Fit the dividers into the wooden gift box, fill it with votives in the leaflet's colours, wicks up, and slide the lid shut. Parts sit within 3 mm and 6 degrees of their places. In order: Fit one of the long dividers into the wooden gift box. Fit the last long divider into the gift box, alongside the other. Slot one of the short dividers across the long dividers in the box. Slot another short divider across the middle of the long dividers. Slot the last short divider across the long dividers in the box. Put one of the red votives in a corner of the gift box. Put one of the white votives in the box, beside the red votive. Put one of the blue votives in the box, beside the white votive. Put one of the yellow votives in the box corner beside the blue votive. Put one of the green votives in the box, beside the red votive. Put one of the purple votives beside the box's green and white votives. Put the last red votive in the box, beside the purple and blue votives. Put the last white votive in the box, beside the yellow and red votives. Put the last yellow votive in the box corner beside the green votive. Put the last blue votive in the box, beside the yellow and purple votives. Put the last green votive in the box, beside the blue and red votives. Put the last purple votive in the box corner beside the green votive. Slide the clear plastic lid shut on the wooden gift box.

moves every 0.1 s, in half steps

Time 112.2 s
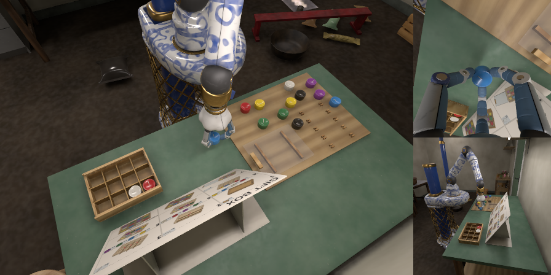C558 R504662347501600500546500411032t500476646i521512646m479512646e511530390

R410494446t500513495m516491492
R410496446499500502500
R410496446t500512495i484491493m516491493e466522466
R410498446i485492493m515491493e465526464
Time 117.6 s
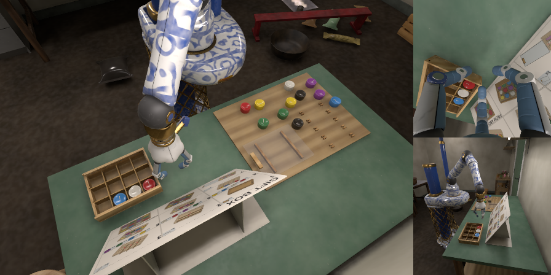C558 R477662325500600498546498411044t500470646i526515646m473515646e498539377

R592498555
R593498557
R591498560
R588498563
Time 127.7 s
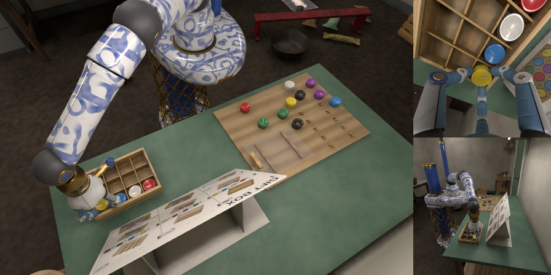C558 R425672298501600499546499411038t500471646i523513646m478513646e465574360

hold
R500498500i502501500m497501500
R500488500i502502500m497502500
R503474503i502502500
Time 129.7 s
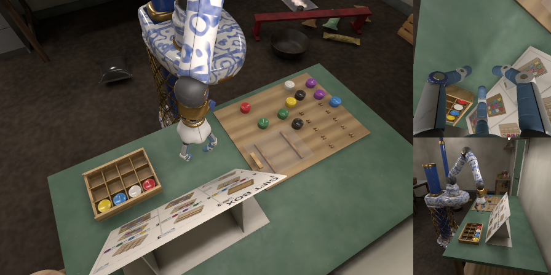C558 R494661339500600499546499411044t500470647i526515646m474515646e505533385

R593500551
R595500552
R594500553e548490539
R593500551e548492539
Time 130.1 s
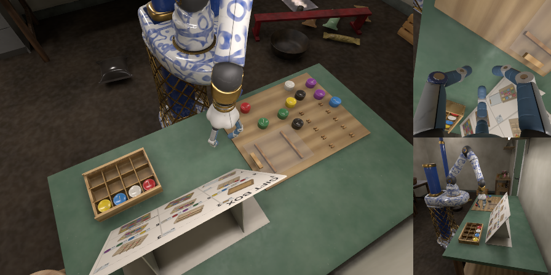C558 R514661351500600499546500411044t500470647i526515646m474515646e515529393

R593500551e546494539
R593502551e544496540
R594502553e544498540
R593502551e544500540
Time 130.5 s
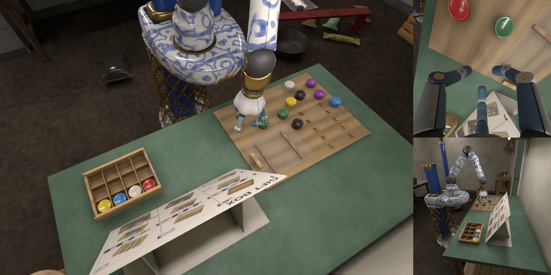C558 R534662362499600499546500411044t500470647i526515646m474515646e525528402

R586504547e541504536
R576506541e536506532
R562506535e528506525
R547508526e521506517
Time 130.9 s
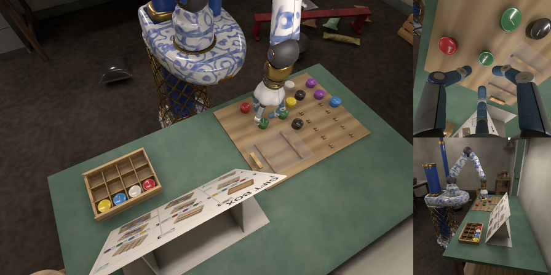C558 R549663371499600500546500411044t500470647i526515646m474515646e533530409

R530508517e515506508
R515506508e509504502
R505504503e504502499
hold
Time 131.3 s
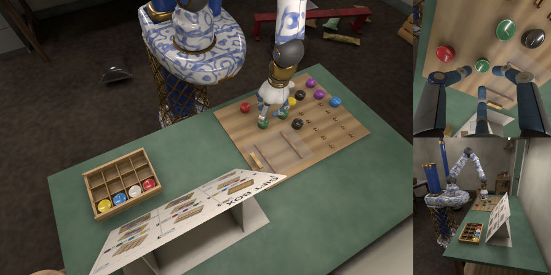C558 R552664373500600500546500411044t500470647i526515646m474515646e536531411

hold
hold
R502518499t500497500i503502501m497502501
R501538498
R501548498i503502500
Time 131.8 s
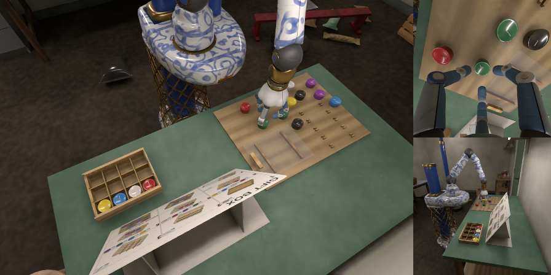C558 R552668372500600500546500411048t500468647i528516647m472516647e538533408

R500546500499502498500
R498536501
R500522500
R500508500
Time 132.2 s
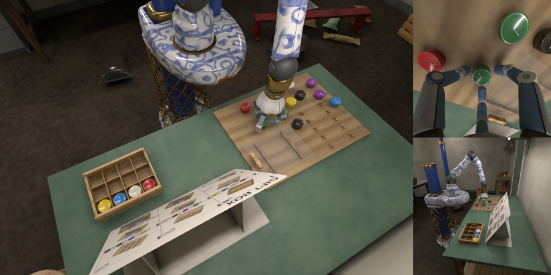C558 R552676372500600500545500411050t500467647i529517646m471516647e540538402

hold
hold
hold
Rt500506500i496498501m505497500
hold
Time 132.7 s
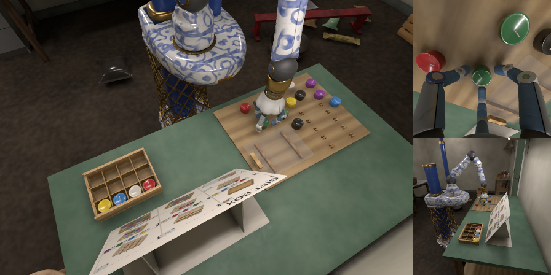C558 R552676372500600500545500411049t500468647i529517646m472516647e540538402

Rt500506500i496498500m505497500
Rt500504500i495497500m504498500
Rt500505498i494497498m505497498
Rt500511496i487492495m513493495
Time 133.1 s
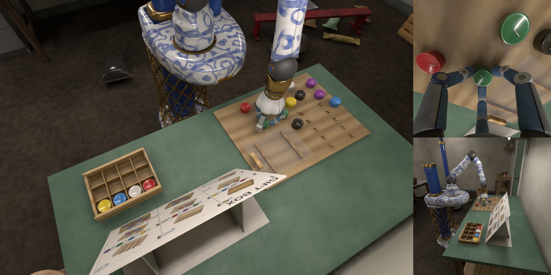C558 R552676372500600500545500411036t500474647i523514647m477513647e540538402

R500494500t500502499i499499499m502499499
R500480500t500505499i494496498m507496498
R493466498t500509497i489493495m511493495
R479454491500504500500t500512496i485491494m514491494
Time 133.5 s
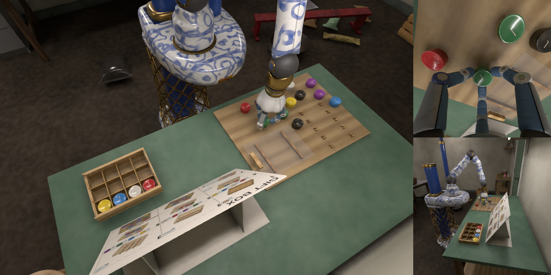C558 R552672372501600500545499411034t500476646i523513646m479512646e538536404

R455454481500508500500t500510496i486492494m513492494
R429462468500512500500t500509497i489494496m511494496
R410474461501512502500t500507497i491495496m510495496
R403482456501512502500t500506498i492495497m508496497
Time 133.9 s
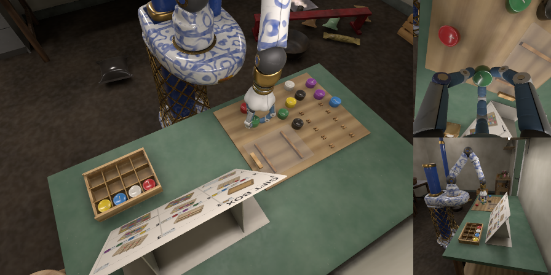C558 R538664366501600499538499408033t500476646i522513646m479512646e529529404

R401488457501512502500t500505498i493496497
R400490455500514500500i494496498m507497498e458498468
R400492455500514500500
R400494455501512502500
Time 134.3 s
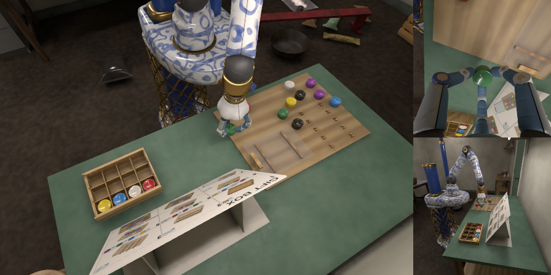C558 R517662356501600500529500404034t500476646i523513646m479512647e518528396

R398496456501512502500
R401496457501514502500m506496498
R400498455500514500500t500504499i494497498m506497498
R400498455498512501500
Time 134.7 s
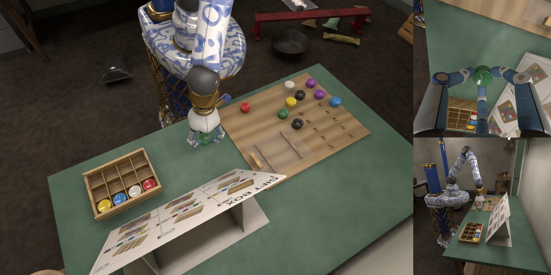C558 R496661346501600500520500402034t500476646i523513646m478513647e509530388

R400500455499512502500
R401500457499512502500i495497498m505497498
R401500457500512500500t500503498m504498498
R398502456500514500500t500503499i496498499e461530463
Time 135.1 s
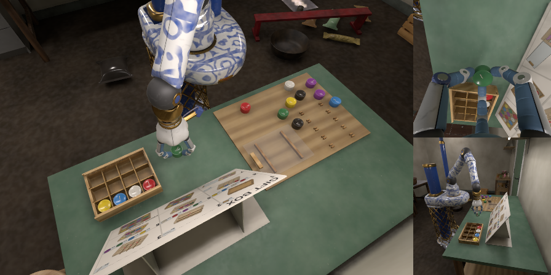C558 R475662336501600500511500401034t500476647i523513646m478512647e499535380

R405506458499514502500i497498499m503498499
R415508461499512502500t500505499i494497498m506497498
R426510466498512501500t500507497i491495496m509495496
R443512474498512501500i491495497m509495497
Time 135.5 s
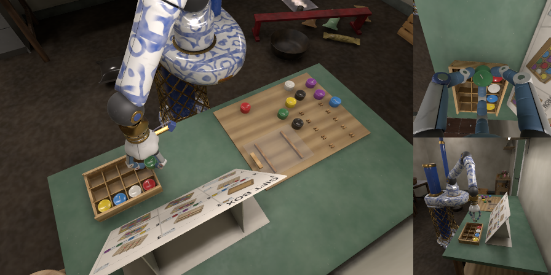C558 R456663327501600500501500400034t500476647i523513646m478513646e490543373

R462512483498510501500t500505498i493496497m507496497
R481512491499508502500
R493508496t500506498i491495497m509495497
R499502498500502500500m509495496
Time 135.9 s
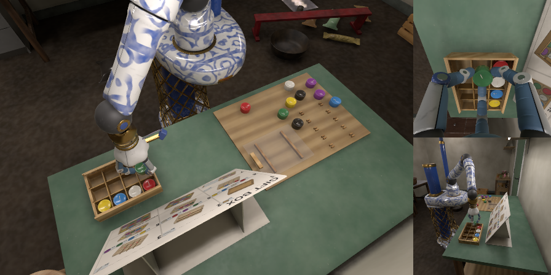C558 R451666324500600500495500400034t500476646i522513646m479512646e488546370

R500500500t500507498
hold
Rt500506498m509496497
Ri492495497m508496497
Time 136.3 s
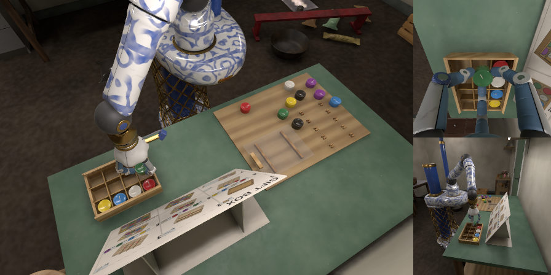C558 R451666324500600500495500400033t500476646i522513646m479512646e487546370

R501500502t500504498i494496498m506497498
R499508504498500499500i495497498m505498498
R498518507
R497526505498500499500i493496498m506497498
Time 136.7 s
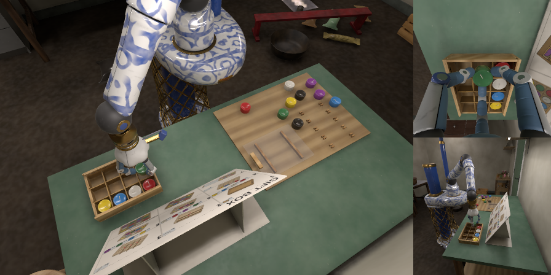C558 R450669325501600499495499400034t500476646i523513647m479513646e486547370

R499530502t500507498i490495496m509495497
R500524500t500508498i489494496m511494496
R500516500
R498508501t500507497i490494496m510495496
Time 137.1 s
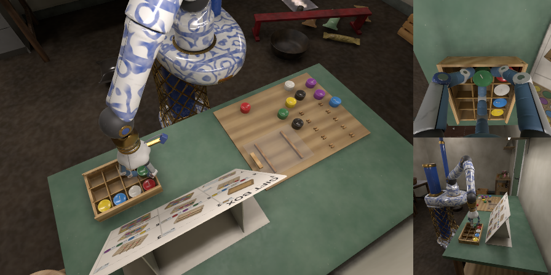C558 R450673325501600498495499400033t500476647i522513646m479512646e485549368

Rt500505498i493496497m507496497
Rt500503499i495497498m505498498
Rm504498498
Rt500503499
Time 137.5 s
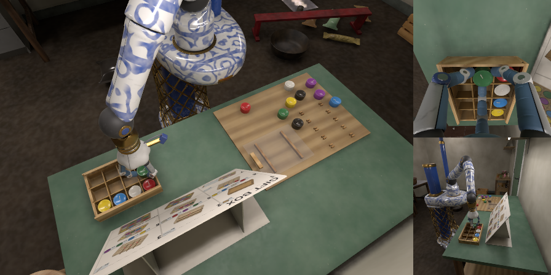C558 R450673325501600498495498400034t500476646i523513647m478513646e484549368

Rt500501499i497498499m502499499
Rt500501500i499500500m501500500
Rt500499500i501500500m499500500
Rt500498500i502501500m499501500
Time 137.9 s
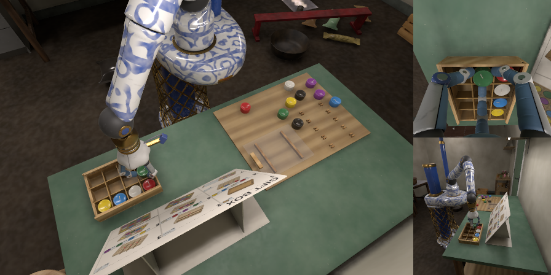C558 R450673325501600498495498400036t500475646i524514647m477513647e484549368

Rt500497500i502501500m498501500
Rt500497500i503501500m498501500
Rt500496500i503502500m497501500
Rt500496500m498501500
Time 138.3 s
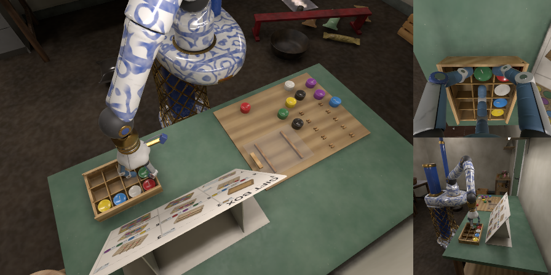C558 R450674325501600498495498400042t500472646i526515647m475514647e484549368

hold
Rt500499500
R502494499t500501500
R502482499i501500500
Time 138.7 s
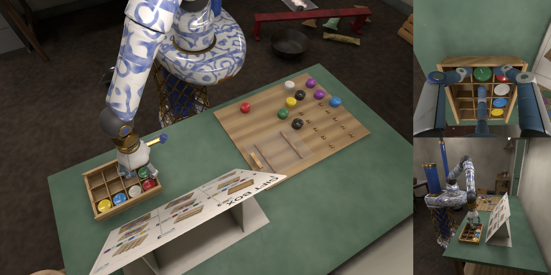C558 R450673325501600498495498400044t500470646i527516647m474515647e485549368

R510470506500498500500t500501500
R527466515500496500500t500499500i499499500
R553468525500492500500
R576476535502490499500
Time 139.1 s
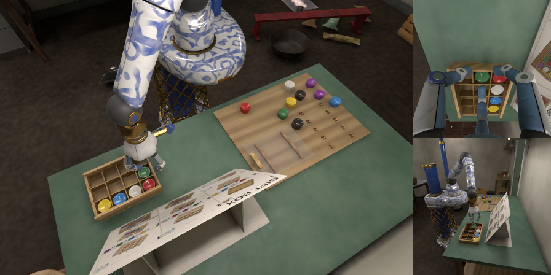C558 R458666329501600498499498400044t500470646i526516647m474515647e489543373

R590482541502490499500
R595488544502490499500
R598492546502490499500m499500500e554470537
R595494544500488500500e552474538
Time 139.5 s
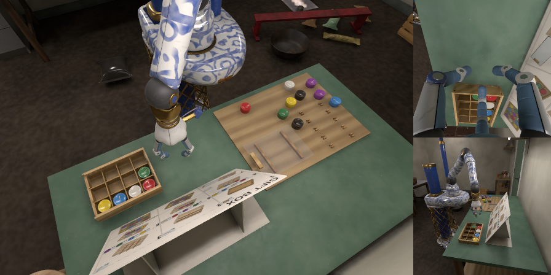C558 R479663339501600498507498400044t500470646i526515647m474515647e499535381

R595494544500488500500e548474537
R598494546502490499500e544478538
R598496546502490499500e544482538
R598496546501490498500e544486540
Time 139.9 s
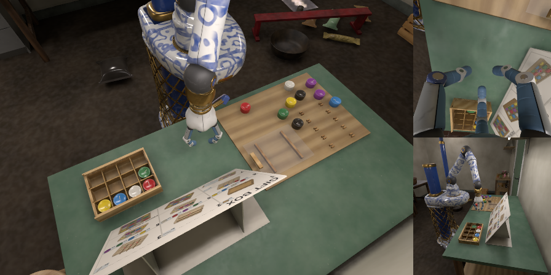C558 R499662350501600498515498401045t500470646i526515647m473515647e509530390

R595496544501488498500e544486540
R595498544502488499500e544490540
R598498546500490500500e544492540
R598498546500490500500
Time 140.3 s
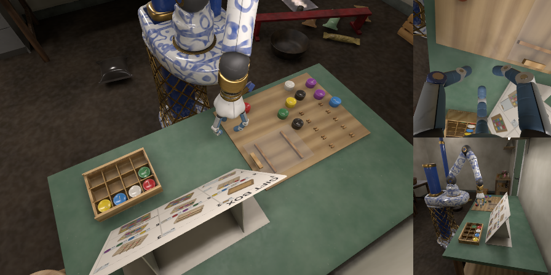C558 R520662360501600499523498403045t500470646i526515647m473515647e519527399

R598496546502488499500
R598498546502488499500
R595498544499490498500
R596498546499490498500
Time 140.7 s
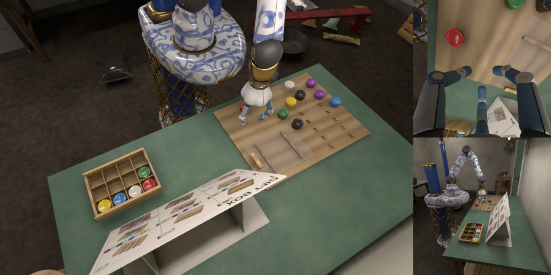C558 R540661370501600499531499405045t500470646i526515647m473515647e528527408

R596498546502488499500
R598500546502488499500
R597500544500488500500
R595500544499490498500
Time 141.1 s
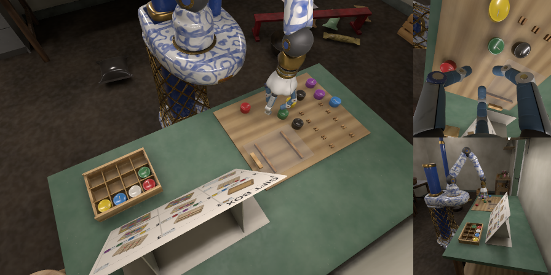C558 R561661380500600499539499408045t500470646i526515647m473515647e537529417

R596500546499490498500e541518543
R596500546502488499500
R598500546500488500500
R597500544499490498500
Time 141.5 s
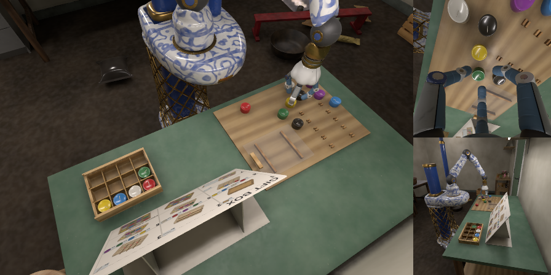C558 R582662391500600499546500411045t500470646i526515647m473515647e546534426

R595500544499490498500
R595502544499488498500
R593504543499488498500
R586504541500488500500
